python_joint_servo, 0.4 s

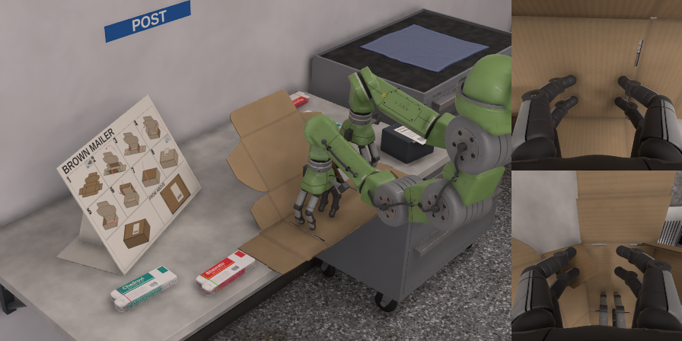R joints -10 15 46 48 131 131 -38, 599 -115 76, 7 0 -100, -100 0 -7, 58, tips 18 -37 146, 18 37 146, -18 36 146, -18 -36 146. L joints -15 16 32 54 135 128 59, 570 69 18, 1 -1 -100, 0 100 -1, 60, tips 19 38 147, 18 -38 147, -18 -38 147, -18 38 147. Torso joints 746. Base. Camera -488 1392 1161, 60 -62 -51, -72 -70 0
right.servo_j([-0.167, 0.257, 0.795, 0.833, 2.294, 2.287, -0.669])
right.gripper.move(0.058)
right.move_thumb(0.018, -0.037, 0.146)
right.move_index(0.018, 0.037, 0.146)
right.move_middle(-0.018, 0.036, 0.146)
right.move_ring(-0.018, -0.036, 0.146)
left.servo_j([-0.255, 0.286, 0.567, 0.939, 2.351, 2.229, 1.029])
left.gripper.move(0.060)
left.move_thumb(0.019, 0.038, 0.147)
left.move_index(0.018, -0.038, 0.147)
left.move_middle(-0.018, -0.038, 0.147)
left.move_ring(-0.018, 0.038, 0.147)
torso.move(0.746)
base.move(0.000, 0.000, 0.000)

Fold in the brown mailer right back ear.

right.servo_j([-0.207, 0.391, 0.637, 0.775, 2.378, 2.152, -0.540])
right.gripper.move(0.057)
right.move_middle(-0.018, 0.037, 0.146)
left.servo_j([-0.255, 0.288, 0.552, 0.934, 2.361, 2.212, 1.041])
left.gripper.move(0.063)
left.move_index(0.018, -0.040, 0.147)
left.move_ring(-0.018, 0.039, 0.147)
